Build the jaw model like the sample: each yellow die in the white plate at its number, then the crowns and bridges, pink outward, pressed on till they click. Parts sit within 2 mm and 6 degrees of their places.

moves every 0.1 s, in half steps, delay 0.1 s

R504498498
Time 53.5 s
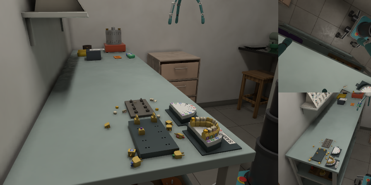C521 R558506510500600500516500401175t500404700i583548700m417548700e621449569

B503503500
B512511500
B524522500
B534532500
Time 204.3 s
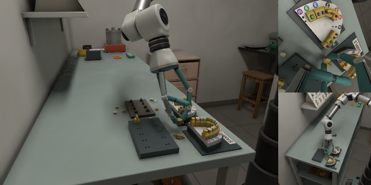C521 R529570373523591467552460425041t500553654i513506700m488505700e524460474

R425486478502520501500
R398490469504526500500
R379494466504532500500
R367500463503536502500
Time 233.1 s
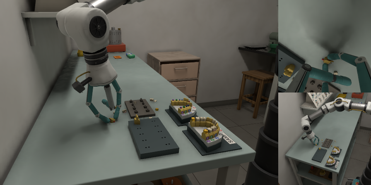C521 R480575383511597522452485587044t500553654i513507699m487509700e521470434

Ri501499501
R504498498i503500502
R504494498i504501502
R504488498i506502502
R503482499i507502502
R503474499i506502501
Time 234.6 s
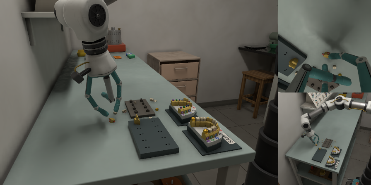C521 R481569383511597522452486587047t500553654i515509699m485509699e521467435

R511496493523488529500
R514498492533484539500
R519504490544480548500e515484417
R520508489551478557500e520506403
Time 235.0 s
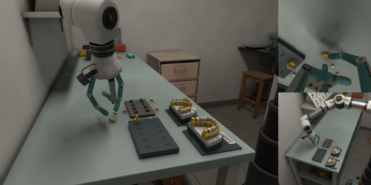C521 R481569383499595531451472582047t500553654i515509699m485509699e522463431

R519512488553478556500e524534405
R516512488548480553500e525544411
R510512490539484541500e524550426
R508512493529490530500e519550446
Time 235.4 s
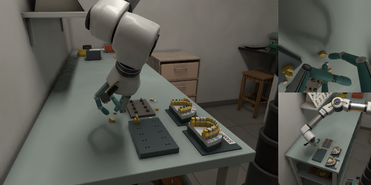C521 R481570383469579553455439565047t500553654i515509699m485509699e525464417

R506510497517494519500e511542469
hold
R503500499
hold
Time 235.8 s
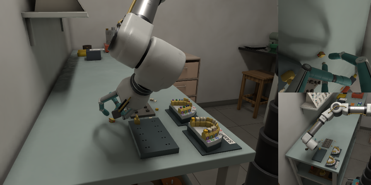C521 R481571383457567560461426555047t500553654i515509699m485509699e527470411

hold
hold
Ri502501500m498501500
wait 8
R503510499
R503522499500502500500
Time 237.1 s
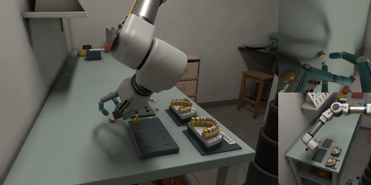C521 R481571383457567560461426555049t500553654i517510700m483510699e527471411

R503530499
R503530499
R501522498
R503516499e501528498
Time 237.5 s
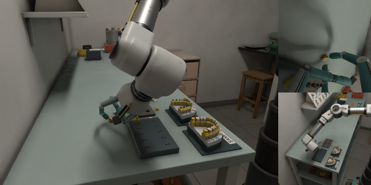C521 R481575383457567561462426555049t500553654i517510700m483510699e527474410

Re500522504
R503504499
hold
hold
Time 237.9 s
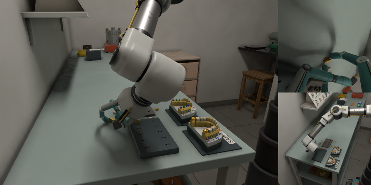C521 R481577383457567561462426555049t500553654i517510700m483510699e528477410

hold
Ri498499501m502498501
hold
Ri497498500
Ri496498500m503498500
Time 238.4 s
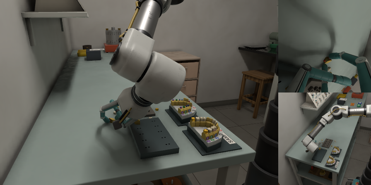C521 R481577383457567560462426555047t500553654i516509700m485509700e528477411

Ri496498499m504498499
Ri496498500m504498500
Ri496497499m503498500
Ri496496499m503498500
Ri495496498m504497499
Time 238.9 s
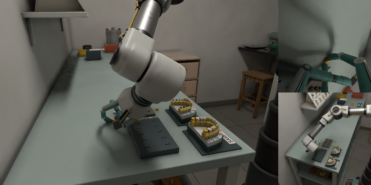C521 R481577383457567560462426555043t500553654i513508700m487508700e528477410

R501500498i495495498m505496498
hold
Ri495496498m506496498
hold
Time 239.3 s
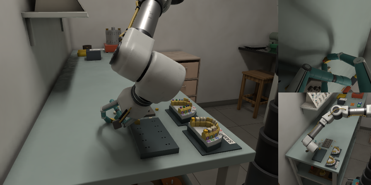C521 R481577383457567561462426555042t500553654i512506700m487507700e528477410

Ri496497499m505497499
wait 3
R503500499
R503496499i497498499m503498499
R503494499
R504490498
R504484498e497500505
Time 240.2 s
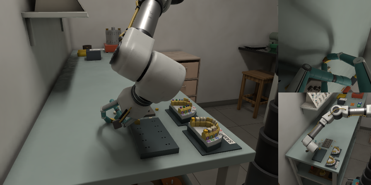C521 R481577383457567561462426555042t500553654i512506700m487506701e528477411

R501478498m504500499
R501470498
R501466498
R503472499
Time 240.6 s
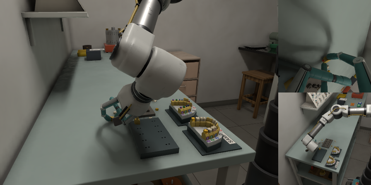C521 R481574383457567560461426555042t500553654i512505700m487506700e527476412

hold
hold
hold
R503496499502500501500
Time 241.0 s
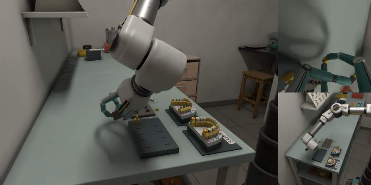C521 R481571383457567560462426555042t500553654i512505700m487506700e526473412

hold
hold
R505482499493500496500
R512466500483502490500
